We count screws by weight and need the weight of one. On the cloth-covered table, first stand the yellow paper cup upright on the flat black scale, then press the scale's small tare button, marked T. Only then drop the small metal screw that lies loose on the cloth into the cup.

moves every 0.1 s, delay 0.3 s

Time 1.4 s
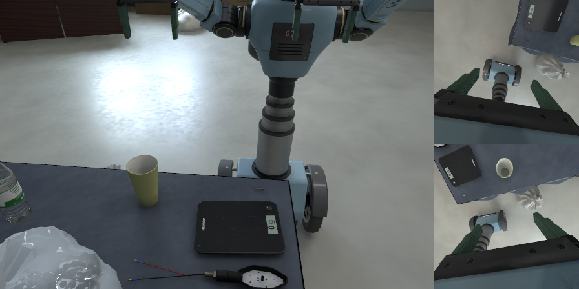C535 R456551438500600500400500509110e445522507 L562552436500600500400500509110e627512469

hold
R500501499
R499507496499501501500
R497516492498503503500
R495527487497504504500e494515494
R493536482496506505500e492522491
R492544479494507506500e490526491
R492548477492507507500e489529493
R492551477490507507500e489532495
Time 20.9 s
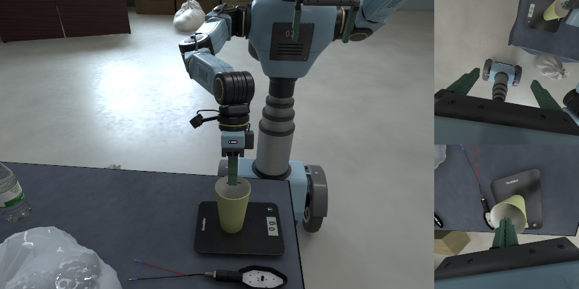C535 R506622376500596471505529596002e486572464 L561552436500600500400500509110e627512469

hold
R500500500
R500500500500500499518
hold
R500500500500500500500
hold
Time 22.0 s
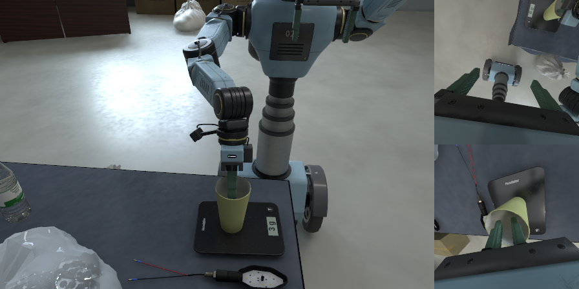C535 R506625376500596471505529595020e486572464 L561552436500600500400500509110e627512469

R499463522
R499468530
R499473532e472495511
R500478531e476497511
R500484525e482497509
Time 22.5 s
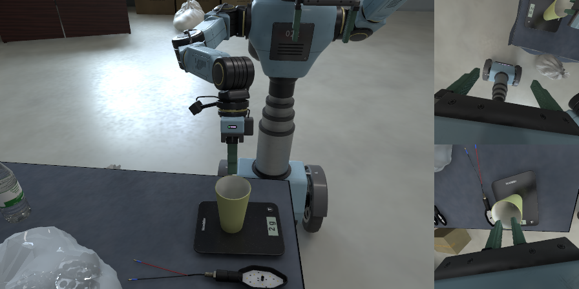C535 R506607383500595470505530595020e473566468 L562552436500600500400500509110e627512469

R500488517e489497506
R500494508
hold
hold
hold
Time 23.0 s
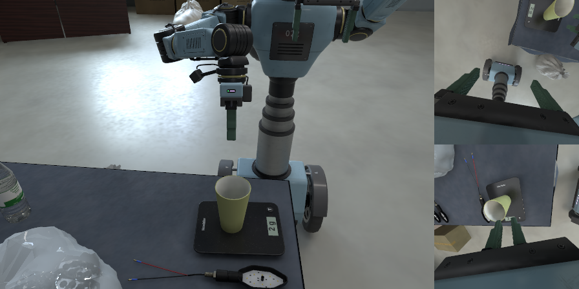C535 R506598396500595470505530595020e465564472 L561552436500600500400500509110e627512469

hold
hold
hold
hold
hold
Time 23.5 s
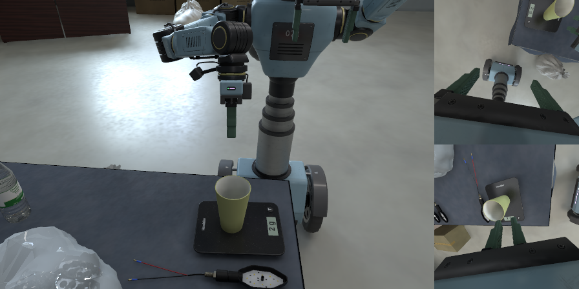C535 R506597396500595470505530595020e464564472 L561552436500600500400500509110e627512469

hold
hold
hold
hold
hold
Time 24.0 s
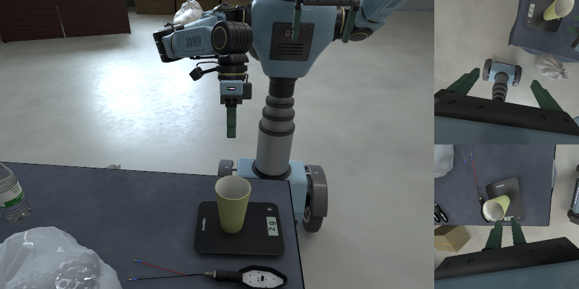C535 R506597396500595470505530595020e464564472 L561552436500600500400500509110e627512469

done
